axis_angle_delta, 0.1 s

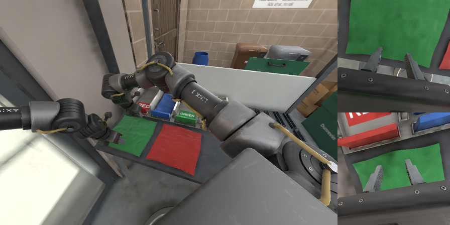R 667 -139 60, 23 -26 -94, -76 -66 0, 50. L 540 9 59, 22 -26 -94, -76 -65 0, 50. Base. Head -32 43. Camera 121 -43 565, 62 -38 -68, -52 -85 0

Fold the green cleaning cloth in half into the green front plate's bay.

right position: 0.0 0.0 -2.2; rotation: 0.48 -0.61 0.63 0.1
left position: 0.0 -0.1 -2.2; rotation: 0.84 -0.53 0.05 0.5
base: 0.0 0.0 0.0
head: 0.1 0.0
